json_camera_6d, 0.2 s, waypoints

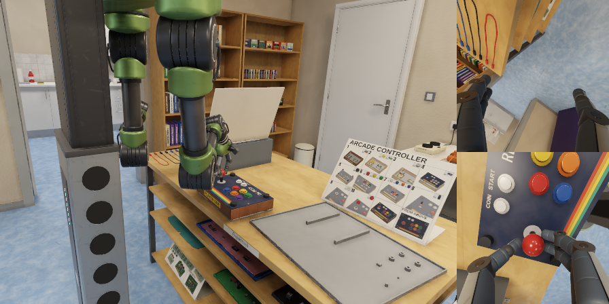R -27 91 1279, -4 96 27, -57 20 -80, 30, tips 0 -25 145, 12 22 146, -12 23 146. L -501 -23 1463, -20 64 74, -51 58 -63, 126, tips 0 75 145, 12 -74 147, -12 -74 147. Base. Camera 1366, 4 -96 -29
{"right": {"position": [-0.027, 0.091, 1.279], "rotation": [0.823, 0.187, -0.537, -0.567, 0.204, -0.798], "gripper": 0.030, "thumb": [0.000, -0.025, 0.145], "index": [0.012, 0.022, 0.146], "middle": [-0.012, 0.023, 0.146]}, "left": {"position": [-0.501, -0.023, 1.463], "rotation": [0.835, 0.508, -0.210, -0.512, 0.580, -0.634], "gripper": 0.126, "thumb": [0.000, 0.075, 0.145], "index": [0.012, -0.074, 0.147], "middle": [-0.012, -0.074, 0.147]}, "base": [0.000, 0.000, 0.000]}

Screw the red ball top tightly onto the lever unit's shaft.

{"right": {"position": [-0.027, 0.090, 1.279], "rotation": [0.822, 0.196, -0.535, -0.568, 0.216, -0.794], "gripper": 0.014, "thumb": [0.000, -0.013, 0.141], "index": [0.012, 0.013, 0.143], "middle": [-0.012, 0.014, 0.143]}, "left": {"position": [-0.501, -0.023, 1.463], "rotation": [0.835, 0.509, -0.210, -0.513, 0.580, -0.633], "gripper": 0.126, "thumb": [0.000, 0.075, 0.145], "index": [0.012, -0.074, 0.147], "middle": [-0.012, -0.074, 0.147]}, "base": [0.000, 0.000, 0.000]}
